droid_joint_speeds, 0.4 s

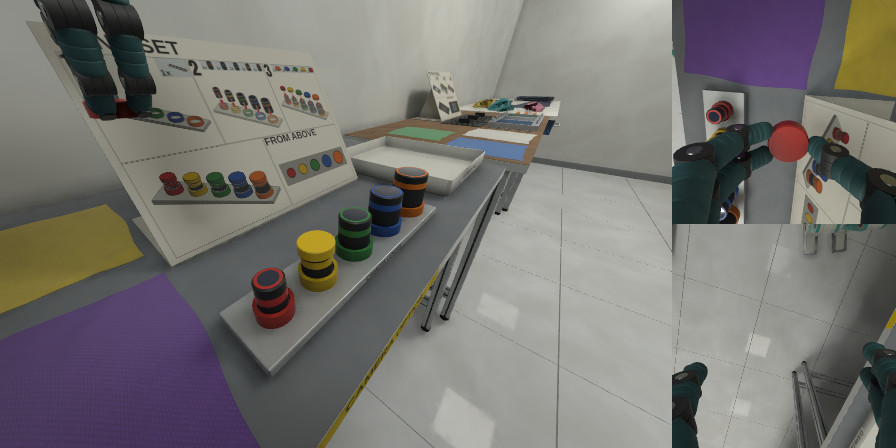R joints 82 83 -38 115 104 -108 -35, 412 -295 255, 1 0 -100, 0 100 0, 126, tips 0 -75 146, 12 74 147, -12 74 147. L joints 112 97 -81 139 -71 84 136, 322 265 203, 0 0 -100, 32 95 0, 27, tips 0 28 146, 12 -17 146, -12 -16 147. Torso joints 448. Base. Head 20 32. Camera 189 31 210, 80 29 -53, 34 -94 0

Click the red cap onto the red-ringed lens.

[0.00, 0.00, 0.00, 0.00, 0.00, 0.00, 0.00, 0.00, 0.000, 0.000, 0.000, 0.000, 0.000, 0.000, 0.000, 0.000, 0.000, 0.07, -0.70, -0.12, 0.08, -0.22, -0.19, 0.20, 0.90, 0.000, 0.000, 0.000, 0.000, 0.000, 0.000, 0.000, 0.000, 0.000, 0.000, 0.000, 0.000, 0.000, 0.00, 0.00]
